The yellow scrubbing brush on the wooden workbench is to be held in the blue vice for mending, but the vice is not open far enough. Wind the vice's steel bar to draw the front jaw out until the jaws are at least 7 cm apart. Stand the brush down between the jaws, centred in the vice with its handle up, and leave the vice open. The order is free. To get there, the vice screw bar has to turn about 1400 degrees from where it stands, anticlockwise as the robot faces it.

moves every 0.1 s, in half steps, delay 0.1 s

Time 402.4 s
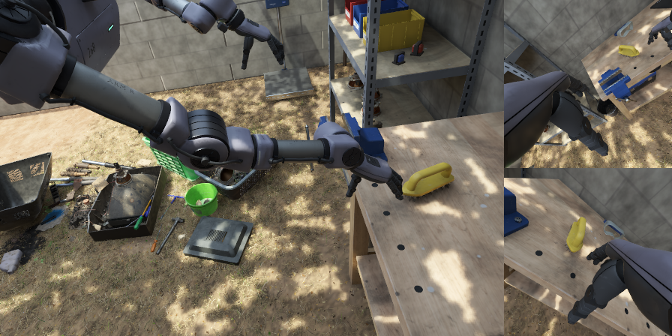C539 R552675421500600500600500502096t515488623i526605624m505606625r484606622l460602603e460593385 L489615516500600500400500498096t515512623i526395624m505394625r484394622l460398603e396550559

hold
R495494490501504498500
R486486471500510496500
R472480450500516496500
R467472437500520494500
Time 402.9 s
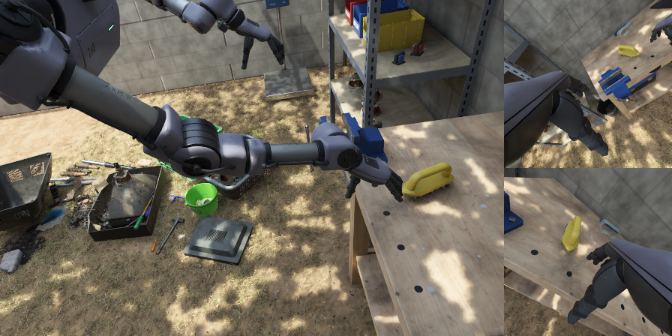C539 R550673417502600500600498498096t515488623i526605624m505606625r484606622l460602603e456597385 L489615516500600500400500498096t515512623i526395624m505394625r484394622l460398603e396550559

R465468430498522493500
R462466427498524493500
R462466427498524493500
R464466428497524492500
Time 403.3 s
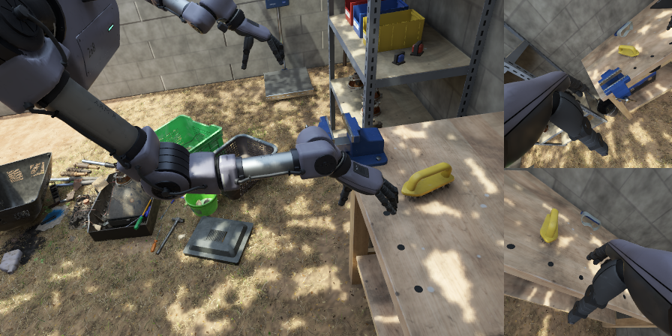C539 R543666403507600499598493482096t515488623i526605624m505606625r484606622l460602603e440606382 L489615516500600500400500498096t515512623i526395624m505394625r484394622l460398603e396550559

R464468428497524492500
R464468428497524492500
R464466428496526494500
R463466430496524494500
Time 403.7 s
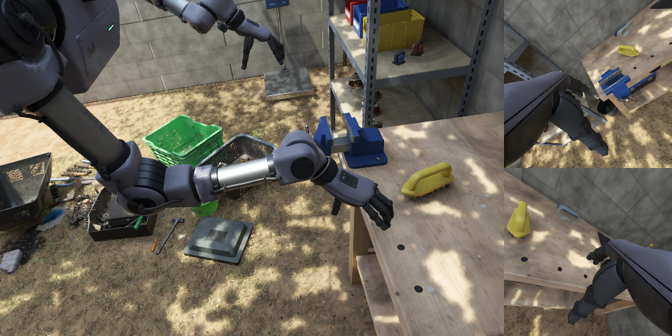C539 R535658386513599496592487463096t515488623i526605624m505606625r484606622l460602603e425611377 L489615516500600500400500498096t515512623i526395624m505394625r484394622l460398603e396550559

R464466428496524494500
R464468428496524494500
R466466429494526493500
R464466428494524493500
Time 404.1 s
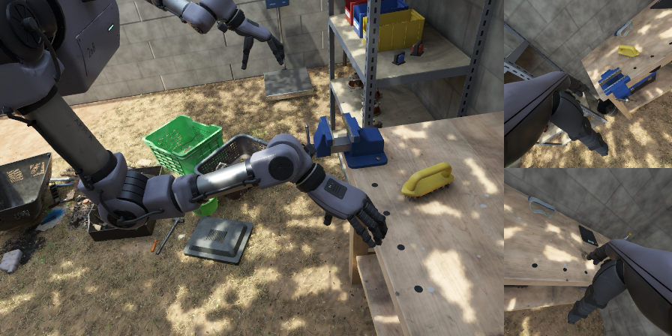C539 R527651371517598491584481448096t515488623i526605624m505606625r484606622l460602603e417613371 L489615516500600500400500498096t515512623i526395624m505394625r484394622l460398603e396550559

R464468428494524493500
R464468428494524493500
R470470439495522496500
R476476452496518499500
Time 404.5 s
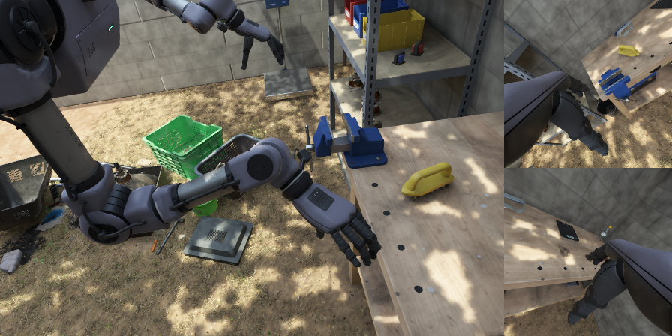C539 R521645358519597485574476437096t515488623i526605624m505606625r484606622l460602603e413614365 L489615516500600500400500498096t515512623i526395624m505394625r484394622l460398603e396550559

R488486471496510499500
R494496487
R499500497
hold
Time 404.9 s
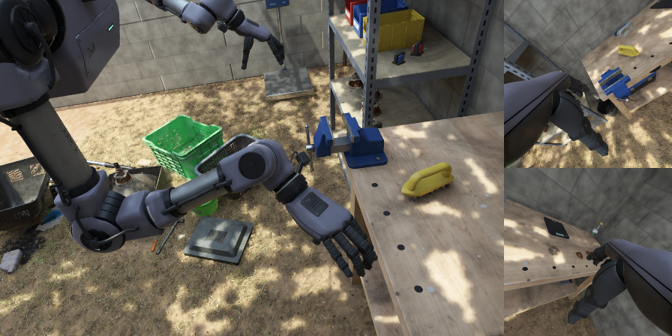C539 R518642353519597482570474433096t515488623i526605624m505606625r484606622l460602603e411613360 L489615516500600500400500498096t515512623i526395624m505394625r484394622l460398603e396550559

hold
B503498504
B509494514
B519489529
B529484544
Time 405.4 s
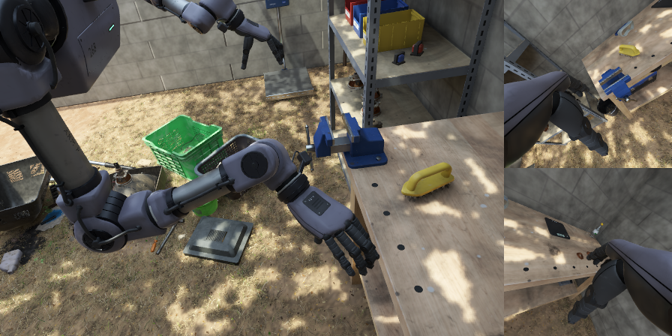C539 R522642354519597483572474435096t515488623i526605624m505606625r484606622l460602603e417613359 L489615517500600500400500495096t515512623i526395624m505394625r484394622l460398603e394550557

B537479557
B544475567
B549473574
B551473577
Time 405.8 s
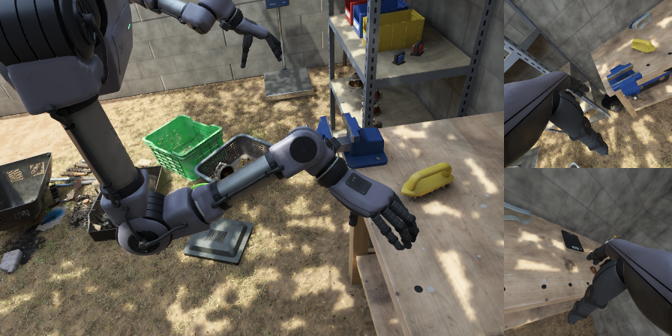C539 R543642366521597485580474446096t515488623i526605624m505606625r484606622l460602603e436613356 L488615522500600500402500481096t515512623i526395624m505394625r484394622l460398603e389550549

B550473576
B549474574
B545476568
B539479559
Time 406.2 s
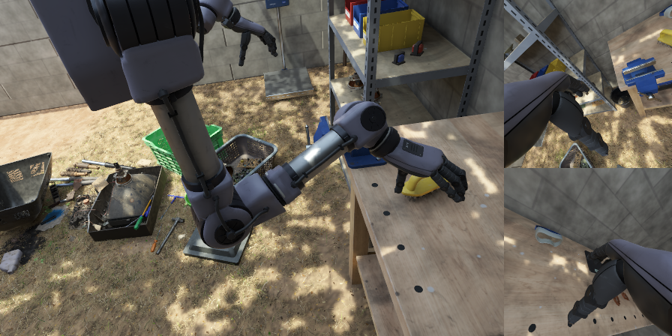C539 R577642392524597491591474467096t515488623i526605624m505606625r484606622l460602603e479613357 L485615530500600500409500458096t515512623i526395624m505394625r484394622l460398603e382550531

B530483547
B521487533
B512493519
hold
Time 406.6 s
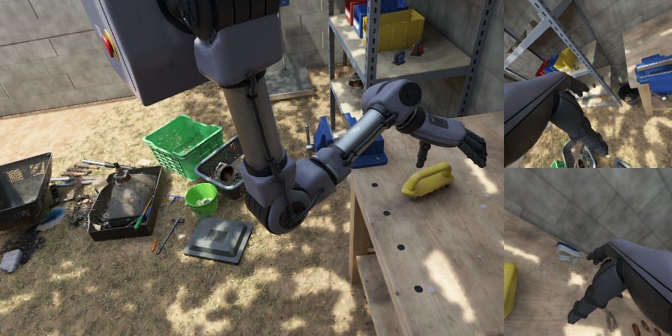C539 R591642409525597494594474479096t515488623i526605624m505606625r484606622l460602603e495613361 L483615534500600500415500447096t515512623i526395624m505394625r484394622l460398603e380550524

hold
hold
hold
hold
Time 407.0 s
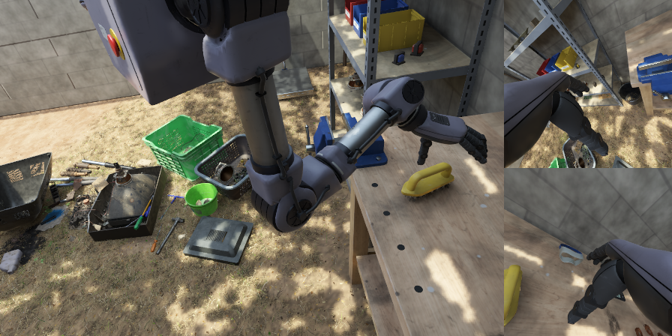C539 R591642409525597494594474479096t515488623i526605624m505606625r484606622l460602603e495613361 L482615534500600500415500447096t515512623i526395624m505394625r484394622l460398603e380550524

hold
R500504500 L500504500e500504500
R500518500e500518500 L500518500e500518500
R500532500e500532500 L500532500e500534500
R500538500e500540500 L500540500e500540500
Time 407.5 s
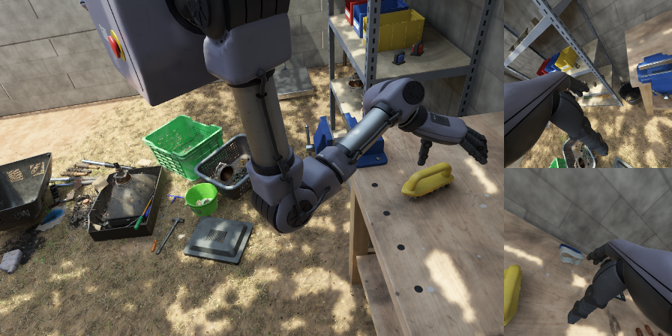C539 R591645409525597494594474479096t515488623i526605624m505606625r484606622l460602603e495617361 L482617534500600500415500447096t515512623i526395624m505394625r484394622l460398603e380553524

R500530500e500532500 L502530501e502532501
R500516500e500518500 L500516500e500516500
Le500504500
hold
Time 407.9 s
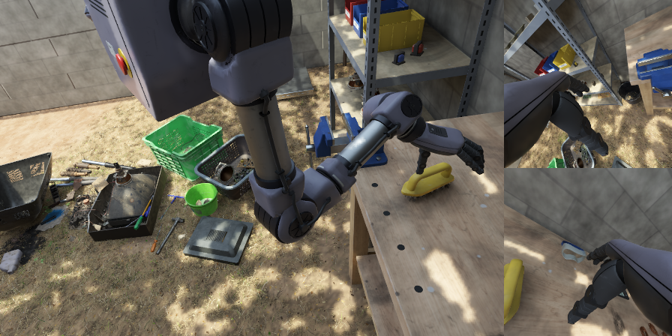C539 R591649409525597494594474479096t515488623i526605624m505606625r484606622l460602603e495621361 L482622534500600500415500447096t515512623i526395624m505394625r484394622l460398603e380557524

hold
hold
Li501491496m500508500r501506500l501505503
Li501492497m500518501r501515502l502511505
Li501493497m500518501r502518503l503514506
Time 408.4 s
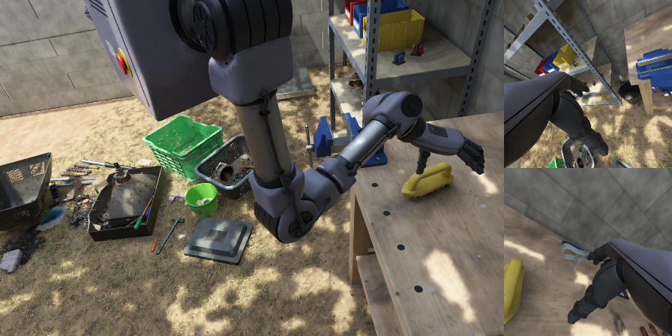C539 R591650409525597494594474479096t515488623i526605624m505606625r484606622l460602603e495621361 L482622534500600500415500447096t515512623i526393624m505395625r484395622l460399604e380557524

Li501493496m500512502r502517501l503514505
Li501493496m500517498r502517500l503515504
Li501493496m500517497r502517499l503515503
Li501493496m500517496r501517497l503515502
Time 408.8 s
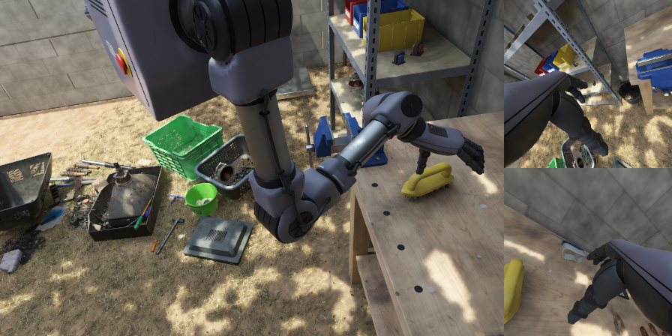C539 R591650409525597494594474479096t515488623i526605624m505606625r484606622l460602603e495621361 L482622534500600500415500447096t515512623i527385620m505416627r486417624l464417611e380557524

Li501493496m500516495r501517496l503515501
Li501493496m500515494r501516495l503515500
Li501493496m500515493r501515494l503515499
Li501494496m500514492r501515493l503515498
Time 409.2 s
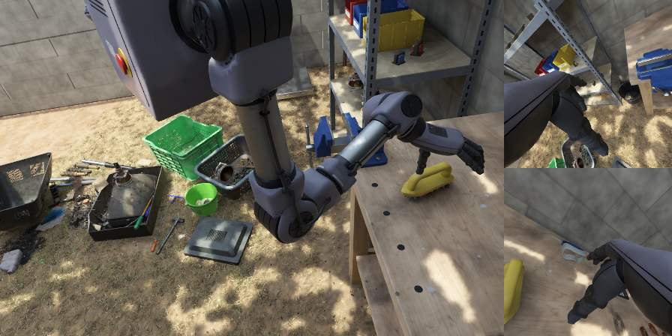C539 R591650409525597494594474479096t515488623i526605624m505606625r484606622l460602603e495621361 L482622534500600500415500447088t515512623i528377616m505441619r488442619l469438613e380557524

Li501494495m500513491r501514492l503514497
Li501494495m500512490r501513491l502509498
L500502500i501494495m500511489r501512490e500502500
L496510499499504502500m500510489r501511489e498508495
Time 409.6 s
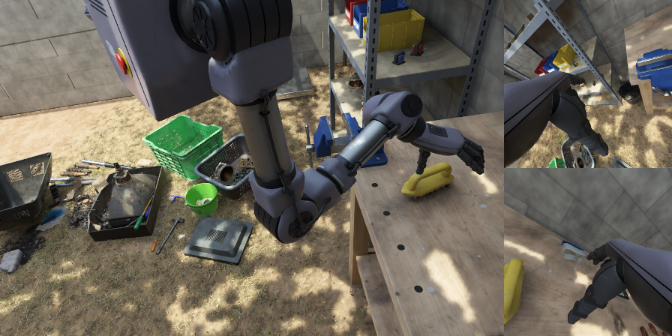C539 R591650409525597494594474479096t515488623i526605624m505606625r484606622l460602603e495621361 L482622534500600500415500447082t515512623i528372612m505458608r490459608l472454610e380557524

L491520494497508503500i501494495m500509488r501510489e492518488
L485530490494512504500i501494495m500508488r501509488e488526480
L482542486494516504500i501494494m500507487r500508488e485534473
L479550483492520503500i501495494m500505489r500506488e483542467
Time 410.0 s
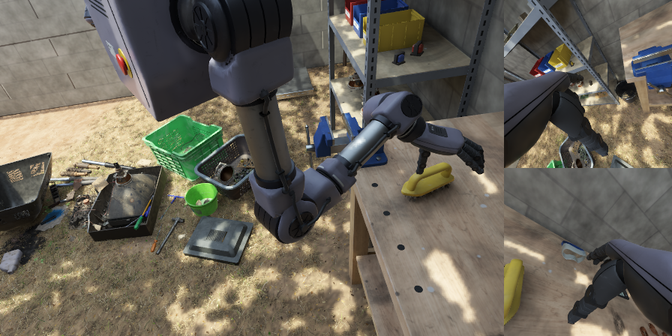C539 R591650409525597494594474479096t515488623i526605624m505606625r484606622l460602603e495621361 L480626533498600498413497451081t515512623i529366607m505468594r490471596l472454609e379561522

L477556476490524503500i501495494m500502491r500504491e483548461
L478562470491528501500i501495494m500500494r500501493e481552450
L480566464491530496500i501495494m500498495r500500494e483556446
L482568459493530491500i501495494m500498495r500499495
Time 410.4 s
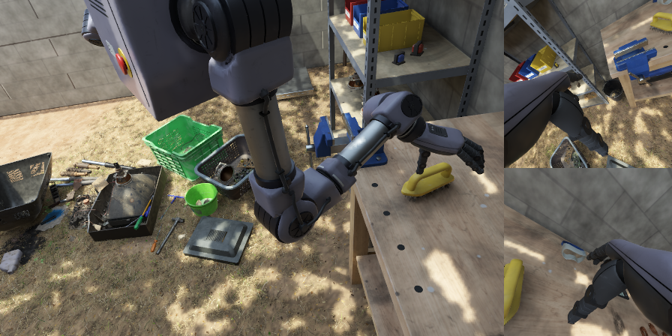C539 R591650409525597494594474479096t515488623i526605624m505606625r484606622l460602603e495621361 L476637528496600493406494467080t515512623i530363604m505472582r491477583l472454609e375570513

L486568454494530487500i501495494m500498495r500499495
L490566449496530483500i501495494m500498496r500498495
L496564445497528480500i501495494m500497496r500498495
L500558446501524477500i501495494m500497496r500498496
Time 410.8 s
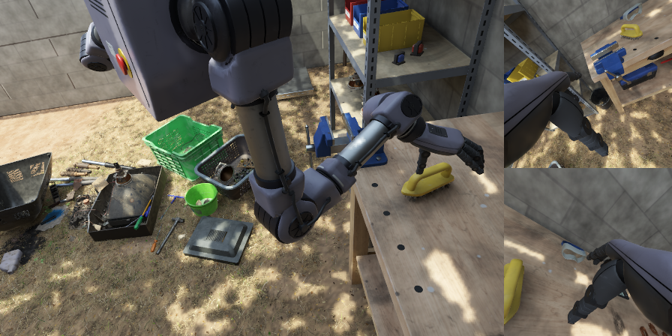C539 R591650409525597494594474479096t515488623i526605624m505606625r484606622l460602603e495621361 L473653517504599489401503490083t515512623i530359600m505469575r490475575l472454609e372586496

L505554444502520473500i501496494m500497496r500498496
L507548449504516474500i500497497m500497496r500498496
L511542451508512475500m500497496r500497496
L513536456509510478500m500497496r500497496
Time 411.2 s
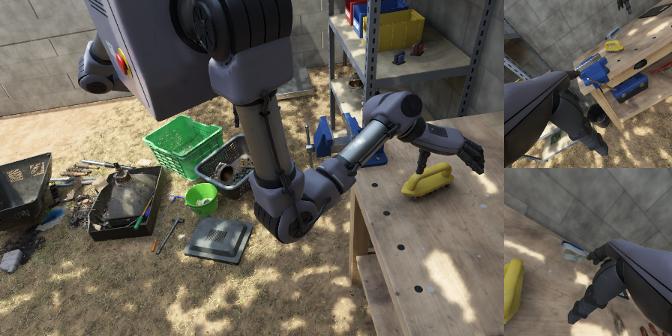C539 R591650409525597494594474479096t515488623i526605624m505606625r484606622l460602603e495621361 L475664506520597489402521504087t515512623i530355596m505465569r490472569l472454609e373594481

L513530462508506480500i500502501m500497496r500497496
L512524468508504484500i500502502m500497497r500497496
L510518474507502488500m500497498r500497496
L509512482506502491500r500497497
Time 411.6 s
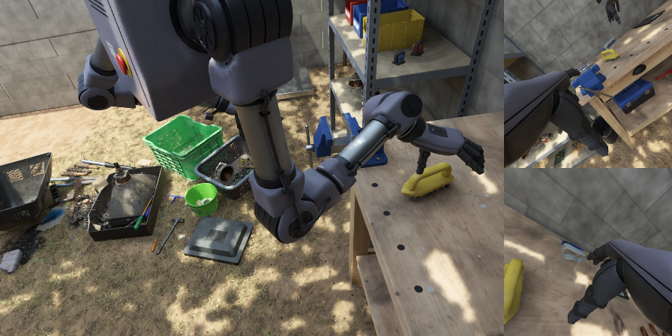C539 R591650409525597494594474479096t515488623i526605624m505606625r484606622l460602603e495621361 L478669500532595494406532509088t515512623i530357597m505462565r489469565l472454609e374598472

L506508491502500494500r500497497
L501502496r500497497
L501500498r500497497
hold
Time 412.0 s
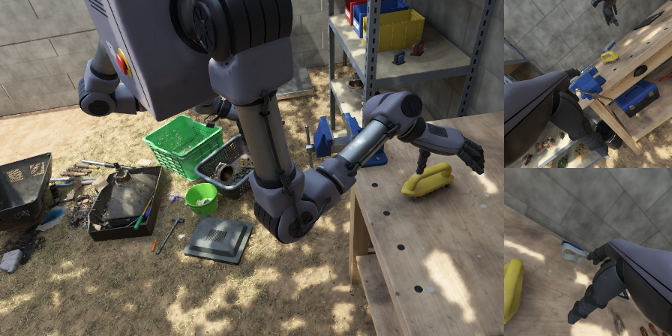C539 R591650409525597494594474479096t515488623i526605624m505606625r484606622l460602603e495621361 L479671497536593496407536510089t515512623i530357597m505460564r489465560l472454609e375600468

hold
L519510501r500499500
L536526501503500499500
L545554500
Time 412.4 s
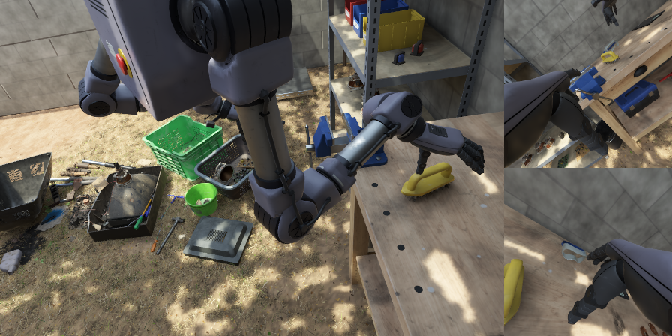C539 R591650409525597494594474479096t515488623i526605624m505606625r484606622l460602603e495621361 L480671497536593496407536510089t515512623i530357597m505460564r489463559l472454609e377601468

L541572499
L545562500
L551538501
L551518501
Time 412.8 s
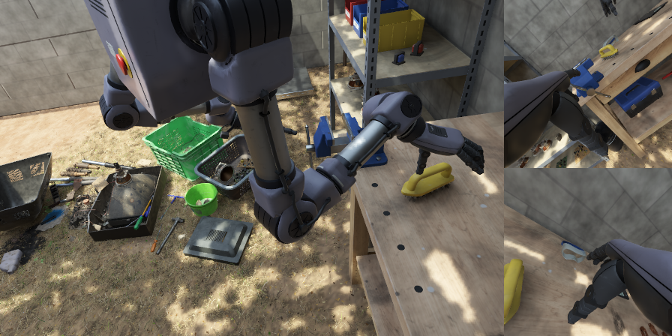C539 R591650409525597494594474479096t515488623i526605624m505606625r484606622l460602603e495621361 L491684497537593497408537510089t515512623i530357597m505460564r489462559l472454609e394613462

L543504500
L524500499
L508498501
hold
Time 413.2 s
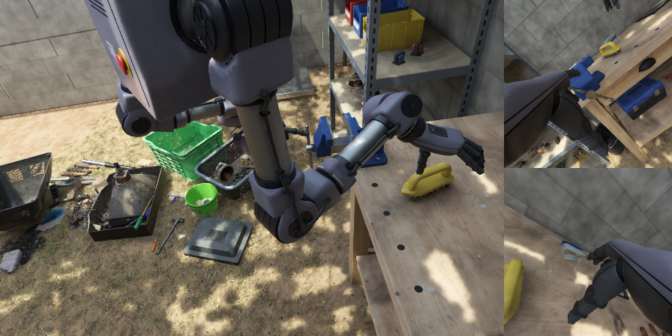C539 R591650409525597494594474479096t515488623i526605624m505606625r484606622l460602603e495621361 L498686497536593497407537510089t515512623i530357597m505460564r489462559l472454609e400615460

hold
L500500500
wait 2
L509500516
L517500534
